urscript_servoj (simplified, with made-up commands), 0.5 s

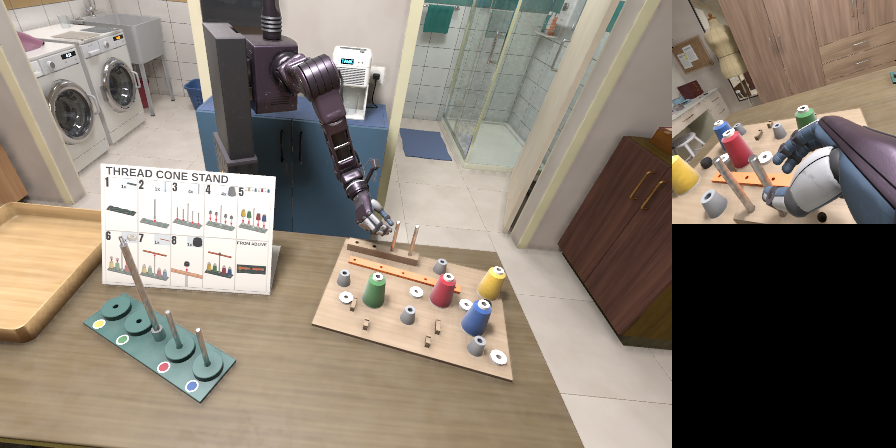R joints 31 112 -101 114 2 -68 -132, 148 -661 960, 60 -62 -51, -72 -70 0, 22, tips 13 22 104, 20 57 105, 5 56 105, -8 34 55, -18 33 50. Torso joints 701. Base. Camera -325 -1237 1516, 38 69 -61, 90 -43 7
servoj([0.5347, 1.9611, -1.7610, 1.9870, 0.0366, -1.1941, -2.3064])
rq_move(185)
set_thumb([0.013, 0.022, 0.104])
set_index([0.020, 0.057, 0.105])
set_middle([0.005, 0.056, 0.105])
set_ring([-0.008, 0.034, 0.055])
set_little([-0.018, 0.033, 0.050])
set_torso([0.701])
set_base([0.000, 0.000, 0.0000])

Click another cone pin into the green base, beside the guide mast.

servoj([0.5351, 1.9114, -1.7384, 1.9065, 0.0617, -1.1639, -2.3278])
set_thumb([0.012, 0.022, 0.104])
set_index([0.020, 0.057, 0.106])
set_middle([0.005, 0.057, 0.105])
set_little([-0.018, 0.033, 0.049])
set_base([0.000, 0.000, 0.0001])
